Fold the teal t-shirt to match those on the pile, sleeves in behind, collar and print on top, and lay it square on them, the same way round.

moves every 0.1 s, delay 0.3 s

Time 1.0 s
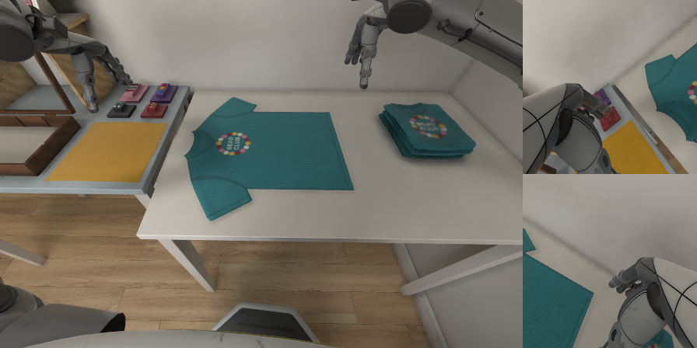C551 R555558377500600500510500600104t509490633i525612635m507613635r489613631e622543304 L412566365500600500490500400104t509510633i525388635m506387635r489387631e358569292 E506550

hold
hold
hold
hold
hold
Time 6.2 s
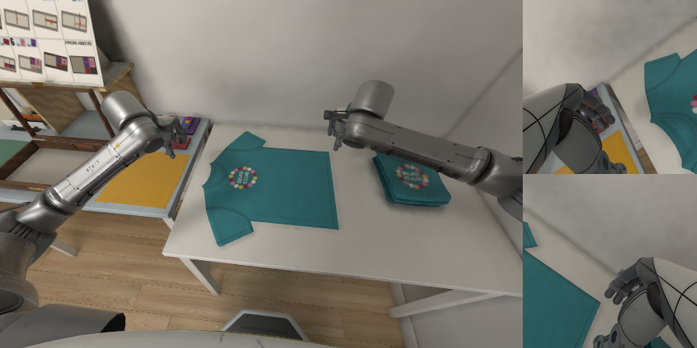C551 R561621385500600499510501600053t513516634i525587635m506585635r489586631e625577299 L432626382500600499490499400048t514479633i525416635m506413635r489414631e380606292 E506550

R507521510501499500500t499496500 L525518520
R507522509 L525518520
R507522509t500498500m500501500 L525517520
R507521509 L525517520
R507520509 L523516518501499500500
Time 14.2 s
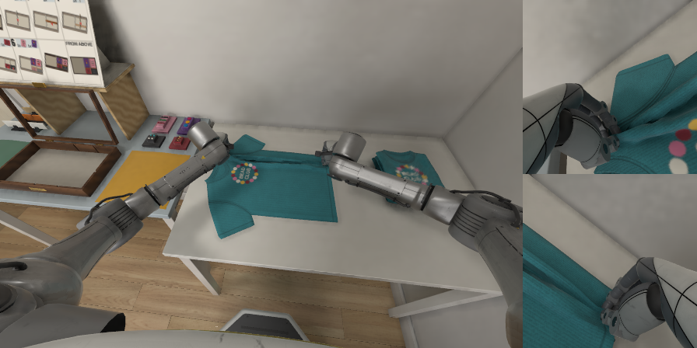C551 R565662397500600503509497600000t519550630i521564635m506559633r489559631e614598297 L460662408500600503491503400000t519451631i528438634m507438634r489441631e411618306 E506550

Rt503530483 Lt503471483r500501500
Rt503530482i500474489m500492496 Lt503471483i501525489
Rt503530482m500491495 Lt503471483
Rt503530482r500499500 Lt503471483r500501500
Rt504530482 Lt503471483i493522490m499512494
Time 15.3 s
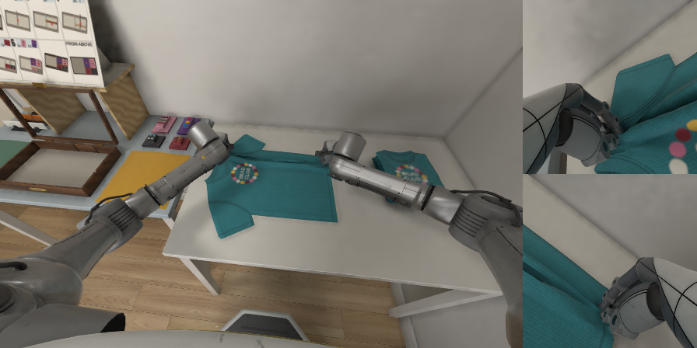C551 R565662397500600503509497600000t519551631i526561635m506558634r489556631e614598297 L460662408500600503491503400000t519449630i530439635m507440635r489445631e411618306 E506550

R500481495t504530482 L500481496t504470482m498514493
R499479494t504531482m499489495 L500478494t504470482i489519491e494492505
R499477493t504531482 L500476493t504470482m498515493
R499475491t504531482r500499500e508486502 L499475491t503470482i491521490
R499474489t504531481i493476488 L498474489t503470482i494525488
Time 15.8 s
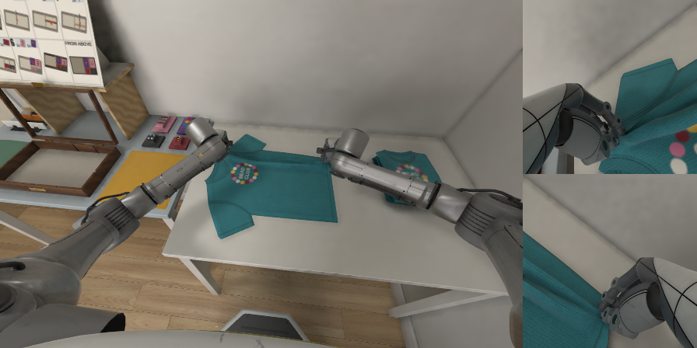C551 R565656395500600503509497600000t519552631i527560635m507559634r489555631e616596297 L460656407500600503491503400000t519448631i532441634m508440636r489445631e409617305 E506550

R500474487t504531481 L498474487t504470482i496527487
R499475485t504531481i493475488m500488494 L498475485t504470482i497528487
R499475484t504531481 L498476484t504470481r500501500
R499477483t504531481 L498477483t504470481i493525488m498515492
R499478483t504531481r500499500 L497478482t504469481
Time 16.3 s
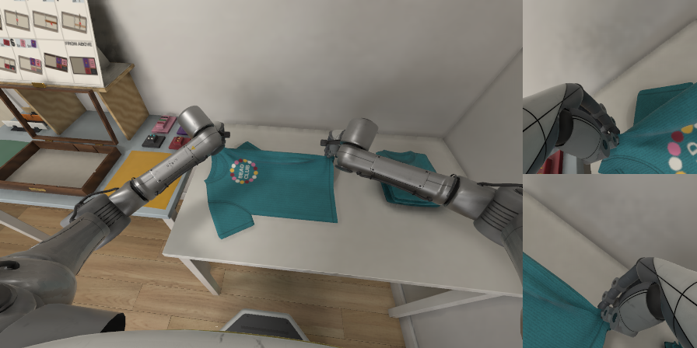C551 R565643390500600503509497600000t519553631i526561636m506558635r489554631e622590296 L459643402500600504491504400000t519448631i525436636m508440636r489446631e404614306 E506550

R499479482t504531481 L497479482t504469481
R498480481t504531481e508488498 L498480482t504470481
R498481481t504531481 L498480481t504470481
R498481480t504531481 L498481480t504470481
R499482478t504531481 L498482479t504470481
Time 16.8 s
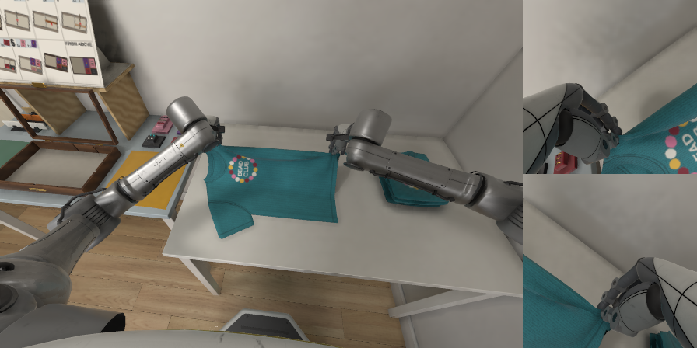C551 R564631382500600504509496600000t519552631i527561636m506558635r489553631e627585293 L458631393500600504491504400000t519448631i528438636m508440636r489447631e399613304 E506550

R498483477t504531481 L498483477t504470481
R498484478t504531481 L497484477t504470481e492495497
R498486478t504531481 L497485478t504470481
R498488480t504531481 L498488480t504470481
R498490483t504531481 L498491483t504470481
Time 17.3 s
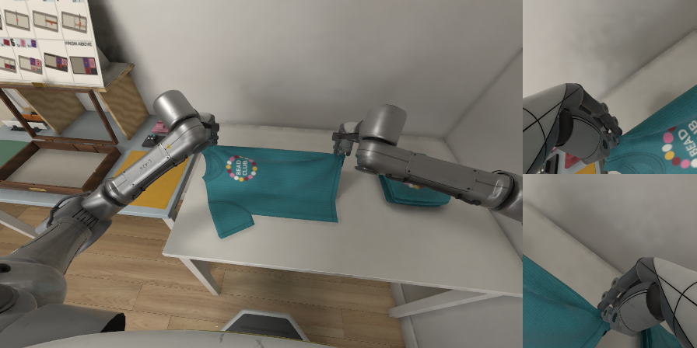C551 R563621371500600504509496600000t519552631i527561636m506558635r489553631e633580289 L457621382500600504491504400000t519448631i528438636m508440636r489447631e395612302 E506550

R499492486t504531481 L499492486t504470481
R499494490t504531481 L499494490t504470481
R499496493t504531481 L499496493t504470481
R499498496t504531481 Lt504470481
Rt504531481 L500499498t504470481
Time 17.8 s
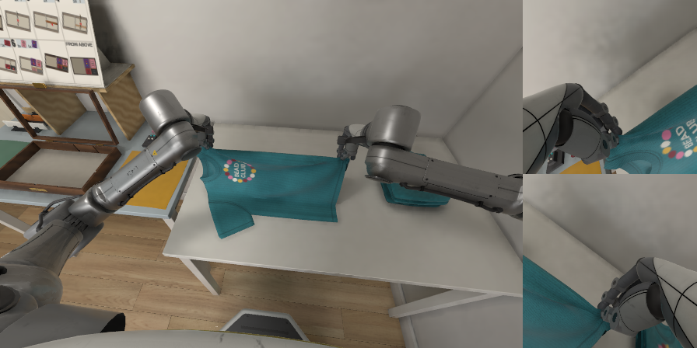C551 R562616361500600504509496600000t519552631i527561636m506558635r489553631e636577286 L456616372500600504491504400000t519448631i528438636m508440636r489447631e392611300 E506550

Rt504531481 Lt504470481
Rt504531481 Lt504470481
Rt504531481 Lt504470481
Rt504531481 Lt504470481
Rt504531481 Lt504470481
Rt504531481 Lt504470481
Rt504531481 Lt504470481
R500501499t504531481 L500501500t504470481
R500504500499500500500t504531481 L500504500499500500500t504470481
R500507501498500500500t504531481 L500507501498500500500t504470481
R500510502498500500500t504531481 L500510503498500500500t504470481
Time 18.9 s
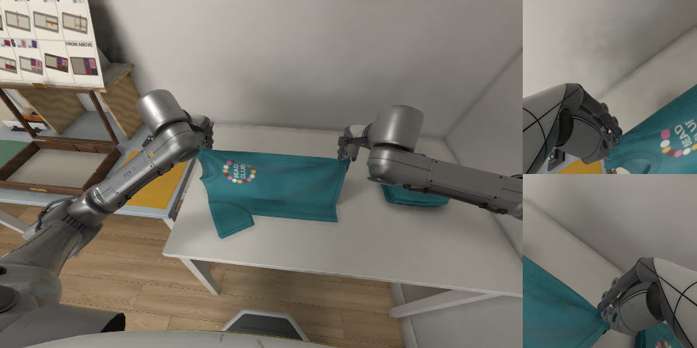C551 R562615360500600503509497600000t519553631i527561636m506558635r489553631e636577286 L456615371500600503491503400000t519448631i528438636m508440636r489447631e392611300 E506550

R501513504497500500500t504531481 L500512504497500500500t504470481
R501514505497500500500t504531481 L500514505497500500500t504470481
R501515506497500500500t504531481 L500515506497500501500t504470481
R501515508497500500500t504531481e496503505 L500515508497500501500t504470481
R501514510497500500500t504531481 L501514509497500500500t504470481
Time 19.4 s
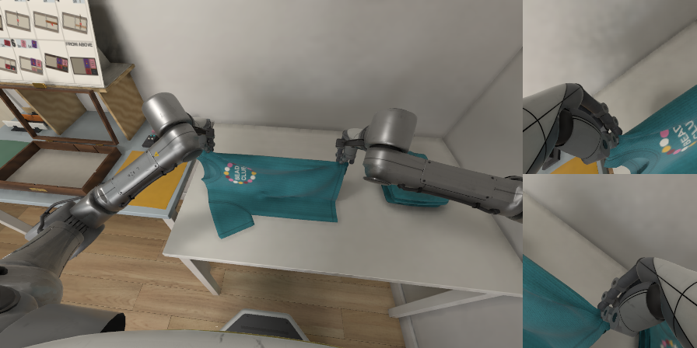C551 R562620361500600499509501600000t519553631i527561636m506558635r489553631e635579287 L456620372500600499491499400000t519448631i528438636m508440636r489447631e393612299 E506550

R501514511497500500500t504531481 L501514510497500500500t504470481
R501513511498500501500t504531481 L501514512498500500500t504470481
R501513512498500501500t504531481 L501513513498500500500t504470481
R501513513498500500500t504531481 L501513513498500500500t504470481
R501512515498500500500t504531481 L501513514498500500500t504470481
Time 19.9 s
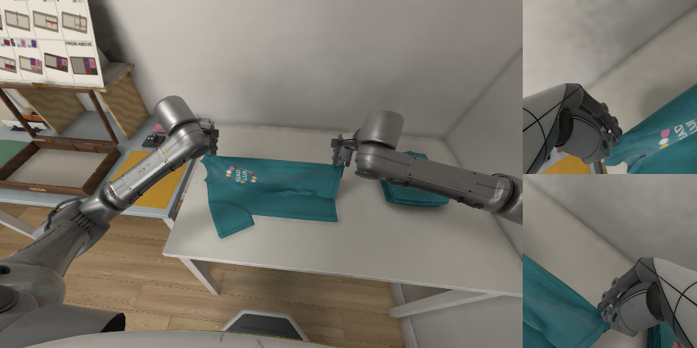C551 R563629366500600493509507599000t519553631i527561636m506558635r489553631e632581289 L457628377499600493491493401000t519448631i528438636m508440636r489447631e395613301 E506550

R501512516498500500500t504531481 L501512515498500500500t504470481
R502512516498500500500t504531481 L502511516498500500500t504470481
R502512515498500500500t504531481 L501512516498500501500t504470481
R502511515498501500500t504531481 L502511516498500501500t504470481
R501511516498500500500t504531481 L502511515498500500500t504470481
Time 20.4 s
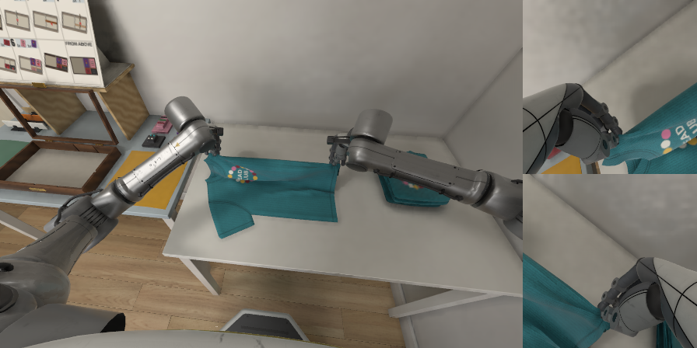C551 R563636374499599488509512599000t519553631i527561636m506558635r489553631e628583293 L457636385499599488491488401000t519448631i528438636m508440636r489447631e399612304 E506550

R502510516498500500500t504531481 L501510515498500500500t504470481
R501510515497500501500t504531481 L501511515497500500500t504470481
R501511515497500501500t504531481i493474488 L501511515497500500500t504470481
R501510515497500500500t504531481 L502510515497500500500t504470481
R502509515497500500500t504531481e485498514 L501510515497499501500t504470481
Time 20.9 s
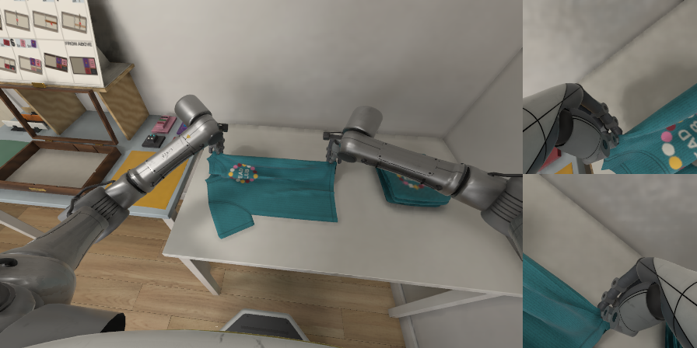C551 R564644383499598482509518598000t519553631i527561636m506558635r489553631e620585299 L458644395498598482491481402000t519448631i528438636m508440636r489447631e406610310 E506550

R502510514497500500500t504532480e484498514 L501509515497499501500t504470481
R502510515497500500500t504532480i494474487 L501509515497500500500t504470481
R501509515497500500500t504532480 L501509515497500500500t504470481
R501508516497500500500t504532480i494474487 L502509516497500500500t504470481
R502508516497500500500t504532481 L502508516498500501500t504470481
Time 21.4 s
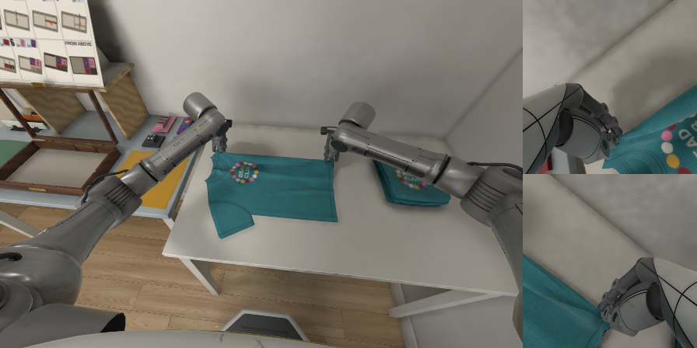C551 R565649391498597475508525596000t519553631i526560636m506558635r489553631e615585304 L459649402498597475492475404000t519448631i528438636m508440636r489447631e412607315 E506550

R502508516498500500500t504532481 L501507516498500501500t504470481
R501506516499500500500t504531481 L501506516t504470481
R501505514499500500500t504531480m499487494 L501505515499500500500t504470481
R502505513499500500500t504531480 L501505513t504470481
R501504512t504531480 L501504511500500500500t504470481
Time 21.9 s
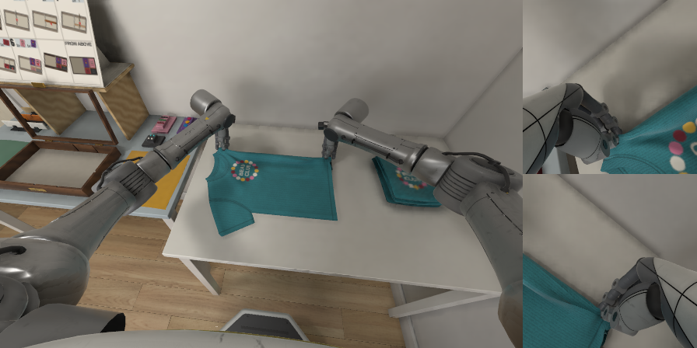C551 R566655400497595469508531595000t519553631i526561636m506559635r489553631e604585311 L460655411497595468492468406000t519448631i528438636m508440636r489447631e421602322 E506550

R501503510500500499500t504531480 L502503510t504470481
R501502508t504531480 L501501508500500501500t504470481
R501500506500500500500t504531480 L501500505t504470481
R500500503t504531480 L500499503t504470481
R500500501t504531480 L500500502t504470481
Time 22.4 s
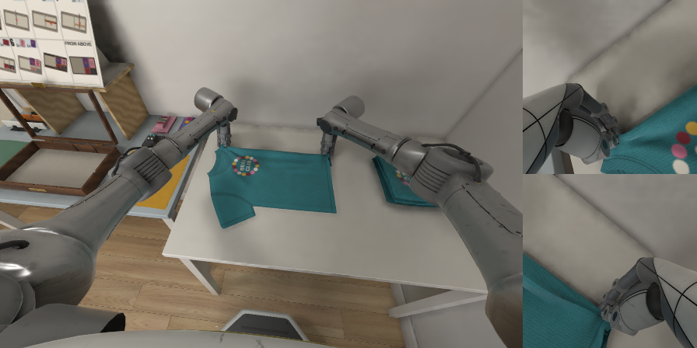C551 R567658407497594466508534594000t519553631i526561636m504557635r489553631e593584316 L460658419497594466491466406000t519447631i528438636m508440636r489447631e431596328 E506550

R500499500t504531480 Lt504470481
Rt504531480 Lt504470481
Rt504531480 Lt504470481
Rt504531480 Lt504470481
Rt504531480 Lt504470481
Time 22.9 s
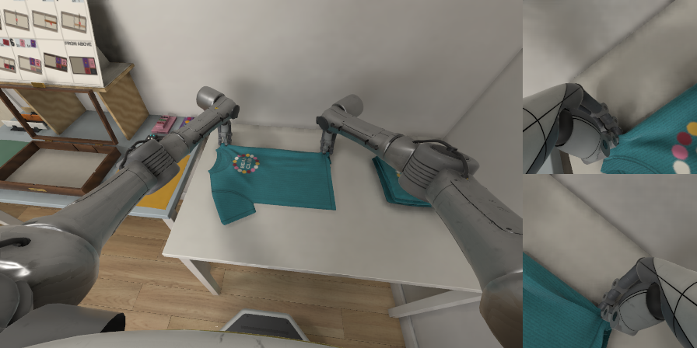C551 R567659410497594466508534594000t519553631i526561636m504557635r489553631e589584318 L461659422497594466492466406000t519448631i528438636m508440636r489447631e435593330 E506550

Rt504531480 Lt504470481
Rt504531480 Lt504470481
R500499497t504531480 L500498497t504470481
Rt504531480 Lt504470481
Rt504531480 Lt504470481
Rt504531480 Lt504470481
Rt504531480 Lt504470481
Rt504531481 Lt503470482
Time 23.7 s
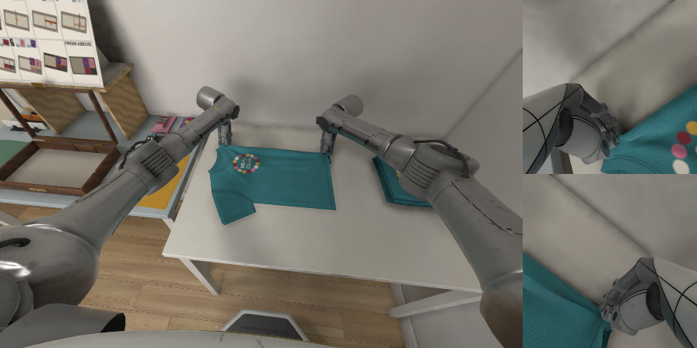C551 R567659410497594466508534594000t519553631i526561636m504557635r489553631e589584318 L461659421497594466492466406000t519447631i528438636m508440636r489447631e435594330 E506550

Rt502521488i495480491m502493496r500503500 Lt502480490i494518492m498511495r500497500
Rt499500498i498493496m502502498r500508500 Lt499500499i496507497m498502498r500492500
Rt497485502i500502498m501507500r500509500 Lt497514503i498498499m498496499r500491500
Rt497483503i501503499m501508501r500509500 Lt497516504i498498500m499496499r500492500
Rt497484503m501506501 Lt497515503i499497500m500496500
Rt499493502 Lt499506501i500498500
R499498498t499496500i500504500m500504500r500505500 Lt499504500i500496500m500496500r500496500
R499497499t500500499i500502500m500501500r500503500 L500498498t500499500i500499500m500499500r500498500
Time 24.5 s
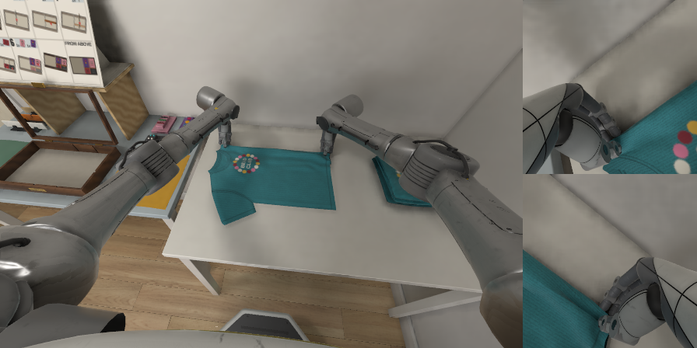C551 R567659410497594466508534594009t517538634i525564635m506564635r489564631e589584318 L461659421497594466492466406010t517462634i525436636m506436635r489436631e435594330 E506550

R500497499t500497500i500505500m500504500r500505500 L500497499t500503500i500496500m500496500r500496500
R500497500t500499500i500502500m500502500r500502500 L500497500t500501500i500499500m500499500r500498500
R500497501t499496500i500505500m500505500r500504500 L501497501t499504500i500496500m500496500r500495500
R500497501t499493500i500507500m500507500r500506500 L501497501t499506500i500493500m500493500r500493500
Rr500506500 Lt499507500i500492500m500492500r500493500
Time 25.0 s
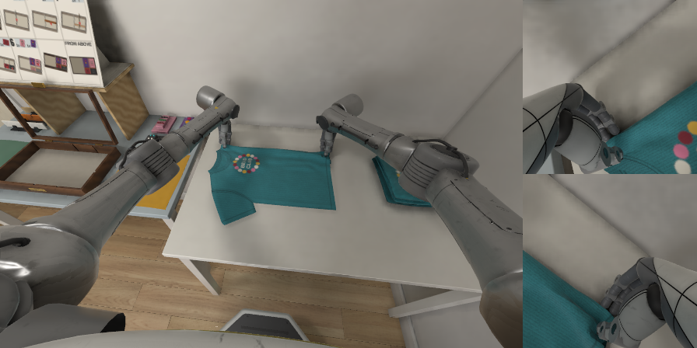C551 R567658410497594466508534594020t516532634i525569635m507569635r489570631e589584318 L461658422497594466492466406019t516467635i525432635m506432635r489432631e435593330 E506550

R500498498 Lm500495500
hold
R500498498t500499500
hold
hold
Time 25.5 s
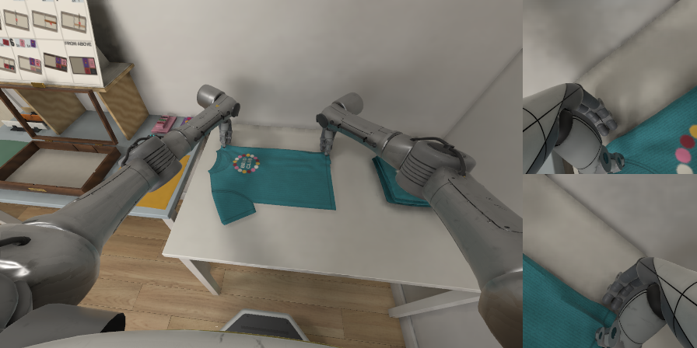C551 R567658411497594466508534594035t514525634i525576635m507576635r489577631e587583319 L461658423497594466492466406035t514474634i525423635m507423635r489423631e436592331 E506550

hold
R500496498 L500496499
R500494500r500501500 L500493500t500501500r500499500
R500489502 L500489501
R500486502t500499500i500501500m500501500 L500485502
R501483502 L500483502t500501500m500499500
R500482501t500499500i500501500m500502500r500501500 L500483500i500499500r500499500
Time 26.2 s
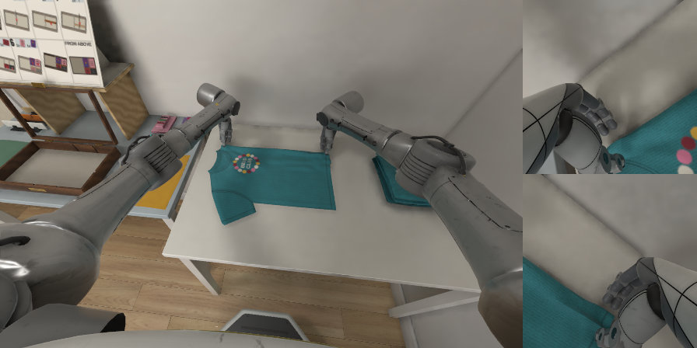C551 R567656412497594466508534594035t514525634i525576635m507577635r489578631e587582319 L461656424497594466492466406036t514475634i525423635m507423635r489423631e437591331 E506550

R499483496501500500500t500499500i500501500 L500483495501500499500t500501500m500499500
R499485489503500500500t500498500i500501500r500501500 L500485489502500499500
R498487481505500499500i500501500r500501500e532500487 L498487481505500500500t500502500i500499500m500499500r500499500e471516489
R497488475506500499500i500502500m500501500r500501500 L498488475507500500500t500501500
R497489469508500500500t500499500i500501500r500501500 L497490469508500499500t500502500i500498500m500498500r500499500
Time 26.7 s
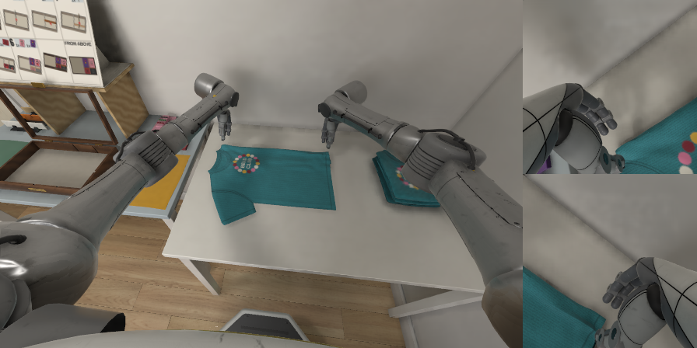C551 R567647412497595468508532594039t514523634i525578635m507579635r489579631e593579318 L461647423497595468491468406038t514476634i525422635m507422635r489421631e432591331 E506550

R496491465509500500500t500499500i500501500m500502500r500502500 L497491465508500498500t500501500i500499500m500499500
R496494463508500500500t500499500i500501500r500501500 L496493463508500498500t500502500i500499500m500499500r500498500
R496495463508500500500t500498500i500502500r500501500 L496495463508500499500t500501500r500499500
R496497466507500500500i500501500r500501500 L497497466507500499500t500502500i500498500m500498500r500498500
R496499468506500500500t500498500i500501500m500501500 L497499468505500499500t500501500i500499500m500499500r500499500
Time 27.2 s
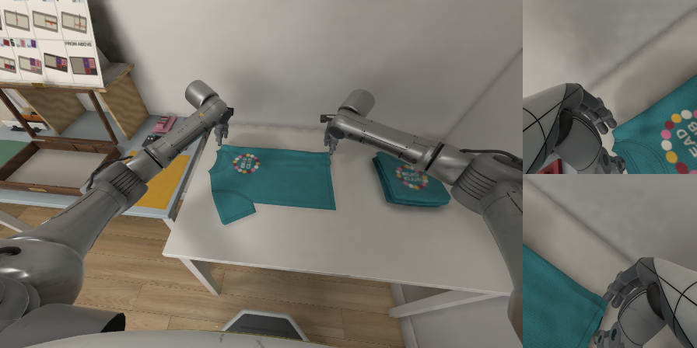C551 R565643399499598482509518598042t514522634i525580635m507580635r489581631e611581309 L460642410498598482491482402042t514478634i525420636m507420635r489420631e415602320 E506550

R496502470505500500500r500501500e515507482 L497502470504500499500t500501500i500498500m500498500r500499500
R496505470504500500500i500501500m500502500r500502500 L498505470504500499500i500499500m500499500
R496507471504500500500t500499500i500501500 L497508470504500500500t500502500i500499500m500499500r500499500
R496509471503500500500t500499500i500502500 L497510471504500500500t500501500e486511477
R497511473503500500500t500499500i500501500 L497511473503501500500t500502500i500499500m500499500r500498500e488510478
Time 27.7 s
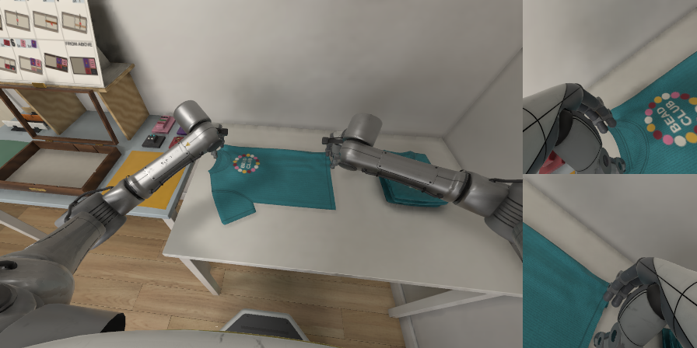C551 R564642382500600496509504599046t514520634i525581635m507582635r489582631e624586296 L458642394500600495491495400045t514480634i525418636m507418636r489418631e403613306 E506550

R497511476502500500500t500499500i500501500r500501500 L497510476502501499500t500501500r500499500e492510480
R498510480501500499500 L498509481502500499500i500499500m500499500r500499500e495508483
R498508485501500499500 L499508485
R498505490 L499506489
R499503493 L499503493
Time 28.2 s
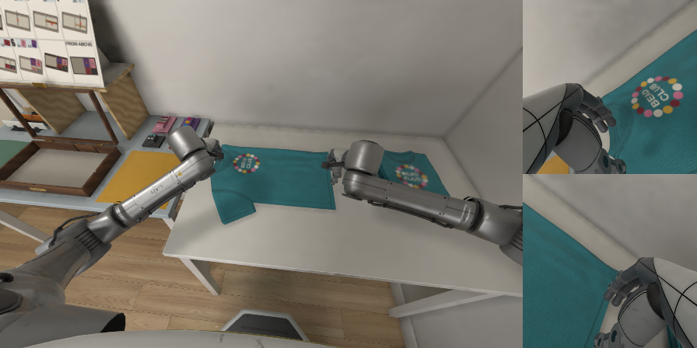C551 R562647369500600502509498600048t513519634i525583635m507583635r489584631e629593286 L457647380500600502491502400048t513481634i525417636m507417636r489417631e396620293 E506550

hold
R500500499501500500500 L500500498
R500499499
hold
R500499499
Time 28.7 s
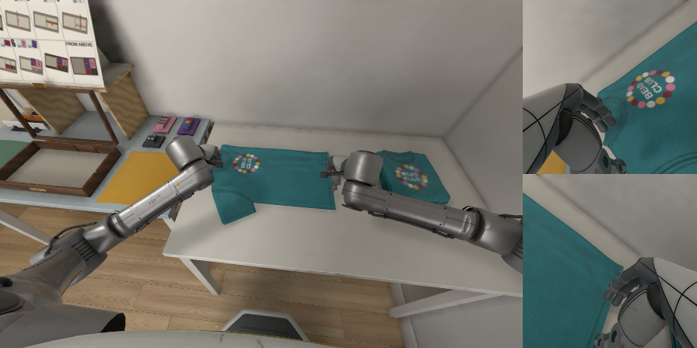C551 R561650365501600503509497600048t513518634i525583635m507583635r489584631e629595283 L456650376500600503491503400049t513481634i525417636m507417636r489416631e394622288 E506550

hold
R500500500 L500499500501500500500
L500500501
hold
hold
hold
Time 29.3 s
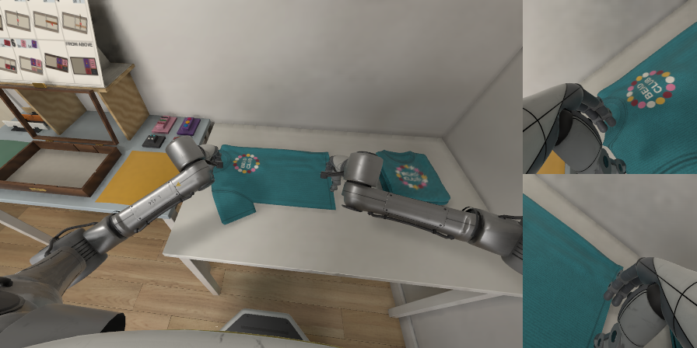C551 R562650365501600503509497600048t513518634i525583635m507583635r489584631e629595283 L457650376500600503491503400049t513481634i525417636m507417636r489416631e394622288 E506550

R499501500 L500501499
R499505500 L501504499
R500510500 L502509499
R500513500 L502513500
R499515500 L501515500
R499515499 L501515499500500500500
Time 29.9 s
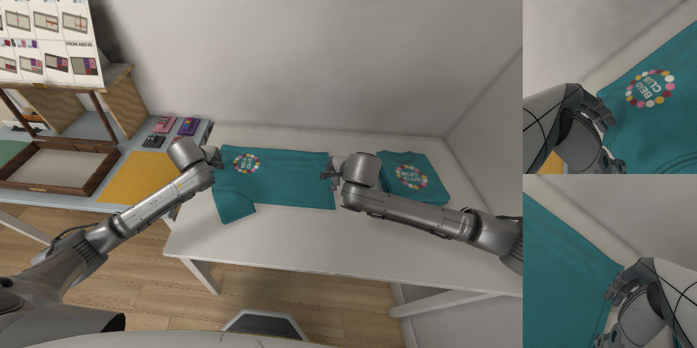C551 R561652366501600503509497600048t513518634i525583635m507583635r489584631e629596283 L457651377500600503491503400049t513481634i525417636m507417636r489416631e395623287 E506550

R500513499 L501514499
R500512499500500500500 L500512499
R500510499e498502501 L500509499
R500507499 L500507499
R500503499 L500504499
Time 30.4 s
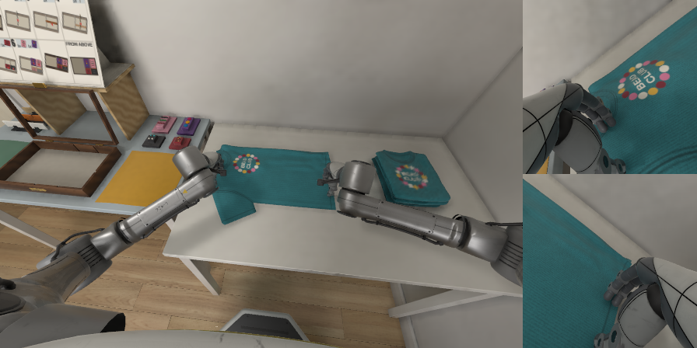C551 R561660366501600503509497600048t513518634i525583635m507583635r489584631e627601281 L458660377500600503491503400049t513481634i525417636m507417636r489416631e397625285 E506550

R500504499 L499503499
R500504499 Lt500501500
hold
L500503499t500502500
hold
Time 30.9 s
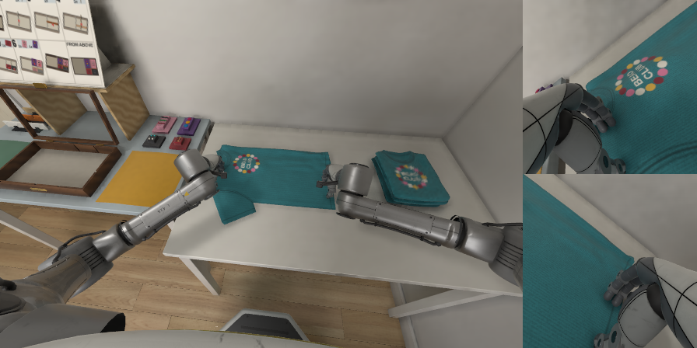C551 R561662366500600503509497600048t513518634i525583635m507583635r489584631e626601282 L458662377500600503491503400048t513481634i525417636m507417636r489416631e397626285 E506550

Rt500501500i500498500m499498500r500498500 Lt500499500i500502500m500502500r500502500
R500503500t500504500m499499500r500495500 L500502500t500496500i500503500r500505500
R500503501t501517498i499491499m500495499r500494500 L500502501t501484498i499509499m500505499r500506500
R500503501t503532493i499483497m500491498r500495500 L500502502t503469492i499517496m500509497r500505500
R500503502t504542485i498477494m500487497r500496500 L500502502t504460485i498523493m499513496r500505500
Rt503530487i499481494m500488497r500494500 L500501501t502473489i499517495m499512497r500506500
R500500500t499510497i499490498m500492499r500492500 L500499501t499491498i500508499m500507500r500507500
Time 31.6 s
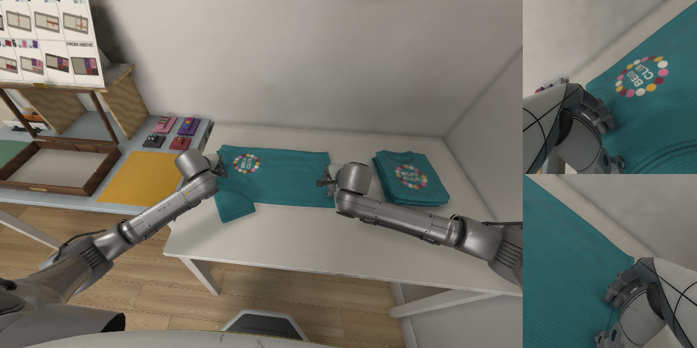C551 R561662367500600502509498600034t515527633i524577635m506579635r489579631e626601283 L458662378500600503491503400034t515472633i524424635m507421635r489422631e397626285 E506550

R501500501t498501501i499493499m500496501r500493500 L500499501t498498501i500506500r500506500
R501500502t498498502i500494499r500494500 L500499502t498500501r500506500
R500501502t498496503i500496500r500495500 L500500502t498503502i500504499m500503500r500505500
R500501502t498495503i500497500m500499501r500496500 L500500502t498504503i500503500m500502501r500504500
R500501501t498496502i500499500r500496500 L500500502t498504502i500502500
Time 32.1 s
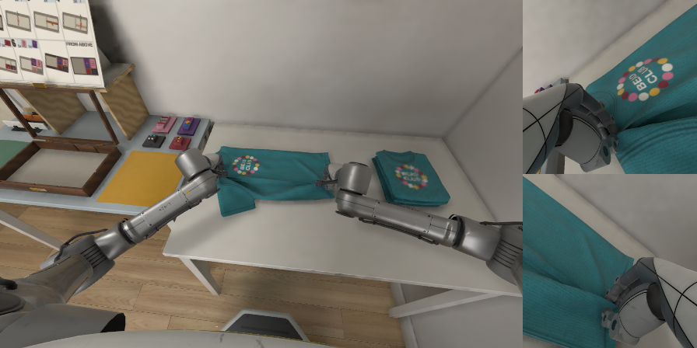C551 R561662368500600503509497600000t519550628i524565633m506566633r489569631e626601283 L458662379500600503491503400000t519451628i524436633m506433633r489431631e398626286 E506550

R500501501t499499501i500499500m500499501r500497500 Lt499499501i500503500m500502501r500503500
R500501502t499503500i500498500m500499500 L500501502t499495499i500504499m500503500
R501501502t500507498i500496499m500498500r500499500 L500501502t500492497i499506498m500504499r500502500
R501501502t501516494i499491497m500495499r500498500 L500501502t501485494i499510497m500506498r500502500
R501501502t502521490i498487495m500493498 L501501502t501482492i498512496m500506498r500502500
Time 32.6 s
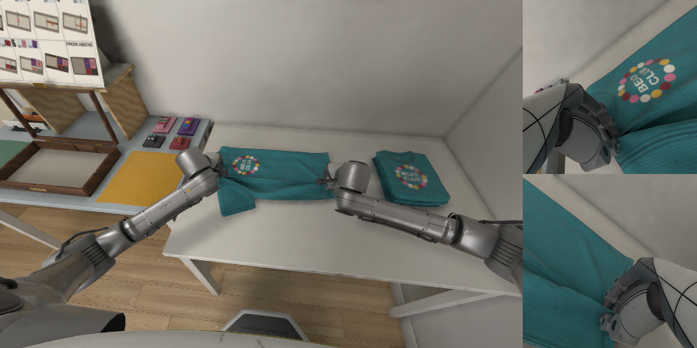C551 R561662369500600503509497600002t518544631i524561633m506563634r489562632e625601283 L458662380500600503491503400001t518454631i524438634m506436634r489437632e398626286 E506550

R500501502t503527486i498483493m500492497r500498500 L501501503t503474487i498517493m499509497
R501501502t503529484i498482492m499492496 L500501502t503472485i497519492m499509496r500502500
R501501502t503530483i497481492m499491496r500498500 L500501502t503470483i497521491m499510496r500502500
R500501502t503530483i496480492m499490496 L500501502t504469482r500502500
Rt503530483i496480491r500498500 Lt503471483i499523489m500509496r500502500
